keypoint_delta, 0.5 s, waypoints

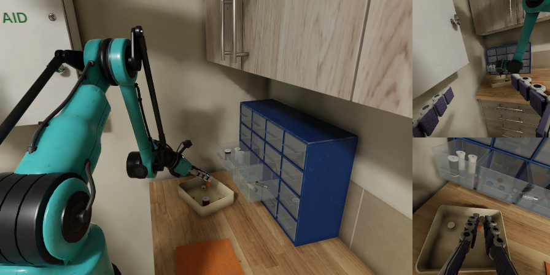R -14 508 868, 71 61 35, 44 0 -90, 12. L -600 244 658, 82 7 57, 57 -2 -82, 116. Camera 625, -1 37 93, 100 3 0

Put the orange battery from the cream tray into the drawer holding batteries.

R580370466510508468494508489 L500500500500500500500500500
